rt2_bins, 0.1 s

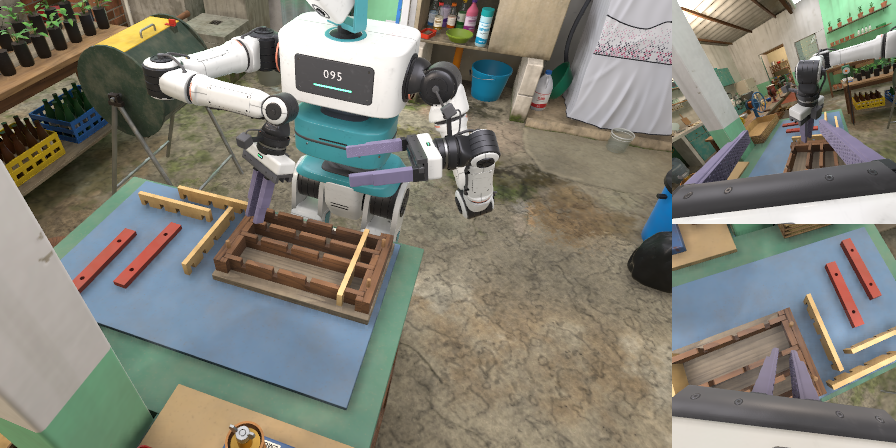R 440 -69 1000, 32 -16 -94, -45 -89 0, 21. L 390 149 1172, 42 -90 -14, -90 -39 -19, 128. Base. Camera 1097 390 1701, -68 -27 -68, -38 92 2

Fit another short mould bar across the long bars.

0 131 117 125 130 128 144 203 128 128 128 128 128 128 0 128 128 128
